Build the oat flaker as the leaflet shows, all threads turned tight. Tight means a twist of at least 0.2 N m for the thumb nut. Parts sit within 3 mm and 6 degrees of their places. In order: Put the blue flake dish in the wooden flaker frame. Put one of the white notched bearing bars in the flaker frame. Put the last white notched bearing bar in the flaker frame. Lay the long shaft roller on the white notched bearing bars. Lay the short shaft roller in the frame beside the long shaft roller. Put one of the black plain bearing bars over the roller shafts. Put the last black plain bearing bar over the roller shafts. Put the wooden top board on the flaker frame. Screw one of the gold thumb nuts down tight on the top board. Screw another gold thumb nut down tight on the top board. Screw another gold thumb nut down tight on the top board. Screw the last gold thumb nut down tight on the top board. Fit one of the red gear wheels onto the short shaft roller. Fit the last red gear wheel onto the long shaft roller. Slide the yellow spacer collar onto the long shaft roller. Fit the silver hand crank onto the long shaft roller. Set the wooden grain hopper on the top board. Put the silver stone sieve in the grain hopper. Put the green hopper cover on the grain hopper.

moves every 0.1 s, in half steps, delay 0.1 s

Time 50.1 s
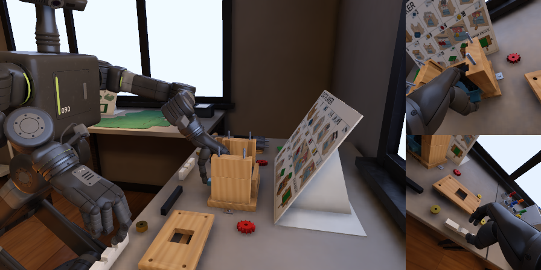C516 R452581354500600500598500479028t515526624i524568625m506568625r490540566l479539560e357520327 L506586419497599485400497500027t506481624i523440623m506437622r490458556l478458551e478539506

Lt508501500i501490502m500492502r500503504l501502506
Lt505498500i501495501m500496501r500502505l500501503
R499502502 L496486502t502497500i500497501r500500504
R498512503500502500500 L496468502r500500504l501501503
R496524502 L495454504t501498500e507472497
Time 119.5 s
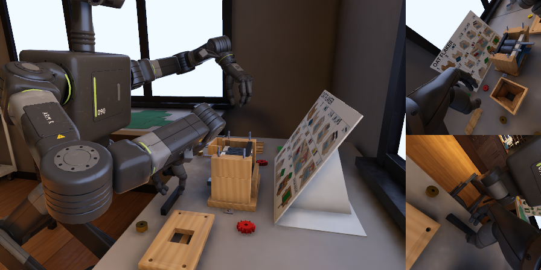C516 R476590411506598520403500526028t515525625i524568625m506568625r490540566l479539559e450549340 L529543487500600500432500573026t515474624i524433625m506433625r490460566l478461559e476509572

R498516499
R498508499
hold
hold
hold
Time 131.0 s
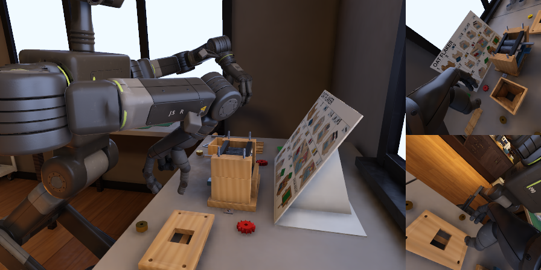C516 R478575374500600502403500526041t515519624i524574625m506574625r490540566l479539560e442520327 L529543487500600500432500573026t515474624i524433625m506433625r490460566l478461559e476509572

R490542459497500501500
R494522481
hold
R498498499
hold
hold
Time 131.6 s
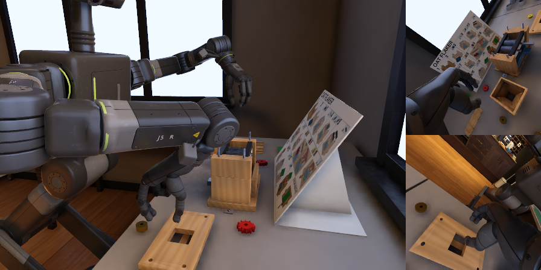C516 R477581368500600500403500526041t515519624i524574625m506574625r490540566l479539560e439522325 L529543487500600500432500573026t515474624i524433625m506433625r490460566l478461559e476509572

R499510502
R500524500498502499500
R500540500
R500544500
R499538502
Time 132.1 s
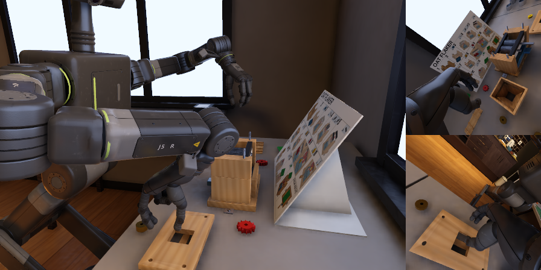C516 R477588368500600500404500526041t515519624i524574625m506574625r490540566l479539560e440525326 L529543487500600500432500573026t515474624i524433625m506433625r490460566l478461559e476509572

R498524499
R497512501
hold
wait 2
Rt500506500i500496500m500496500
hold
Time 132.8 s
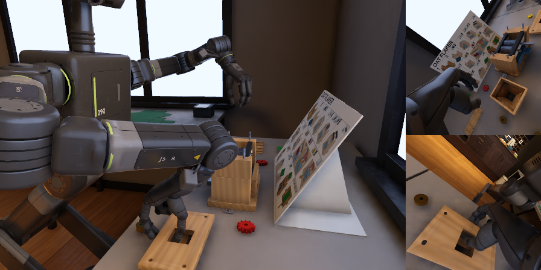C516 R477592368500600500404500526040t515519624i524574625m506574625r490540566l479539560e440527326 L529543487500600500432500573026t515474624i524433625m506433625r490460566l478461559e476509572

R498498499t500506500i500496500m500496500
Rt500505500i500496500m500496500
Rt500504500i500496500m500496500
Rt500504500i500496500m500496500
Rt500504500i500495500m500501500
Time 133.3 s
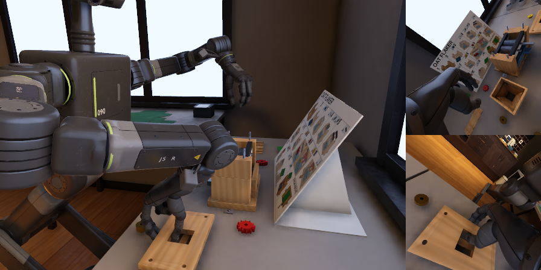C516 R477592368500600500404500526026t515527625i524568625m506568625r490540566l479539560e440527326 L529543487500600500432500573026t515474624i524433625m506433625r490460566l478461559e476509572

Rt501508498i500497499m500497499r500500499l500500499
Rt502518495i499493498m500492497r500500497l500500497
Rt502525490i498489496m500488495l501500497
R497490501t502524491i498488496r500500497
R497476501t502524491i498487496m499487496r500500497l501501498
R498464499m499488496l501500498e499478497
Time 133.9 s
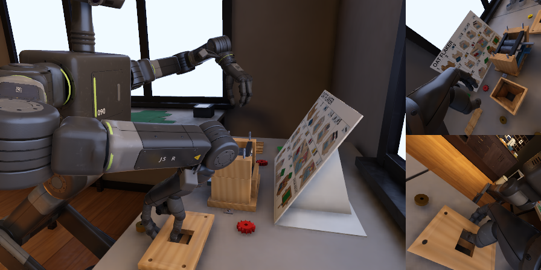C516 R477591368500600500404500526022t515530624i523567625m507567624r490540562l479539557e440527326 L529543487500600500432500573026t515474624i524433625m506433625r490460566l478461559e476509572

R498460499r500500497l500500498
R497468501r500500497l500500498
R499482502
Rr500501498l500501498
hold
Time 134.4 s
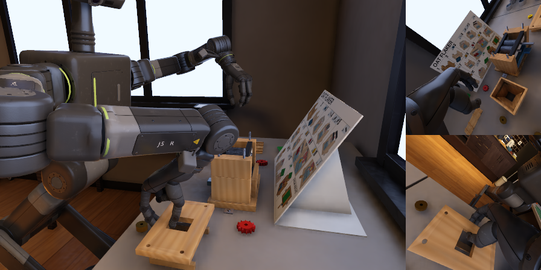C516 R477584368500600500404500526022t515530624i523567625m506567625r491540559l479540553e439523326 L529543487500600500432500573026t515474624i524433625m506433625r490460566l478461559e476509572

hold
Ri499487497r499501499l500501498 L497498501
hold
R500488500
R504472501r500501499
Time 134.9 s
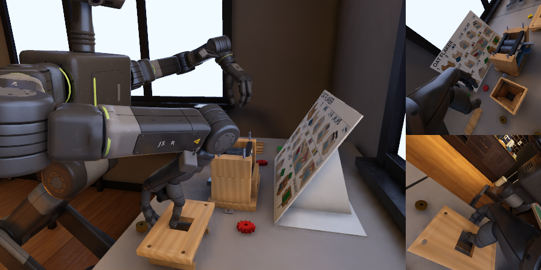C516 R477584368500600500404500526022t515530624i523566625m506567625r490541557l478542551e439523326 L529543487500600500432500573026t515474624i524433625m506433625r490460566l478461559e476509572

R513446502
R520418506e516446509
R526396515e523418516
R529386525e526402525
R533390540e537420535
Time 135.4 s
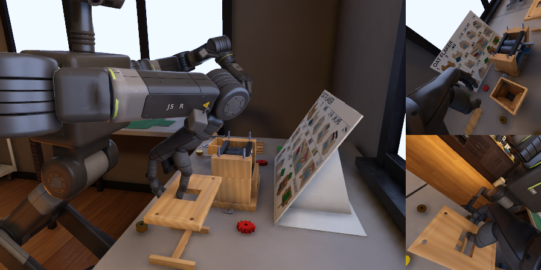C516 R483563371500600500404500526022t515530624i523566625m506567625r490542556l478542551e444508329 L529543487500600500432500573026t515474624i524433625m506433625r490460566l478461559e476509572

R536400557499500497500e544438542 Le500496500
R539416573e552454551
R544428584e560462561
R547448593e568476571
R553460602e570478585
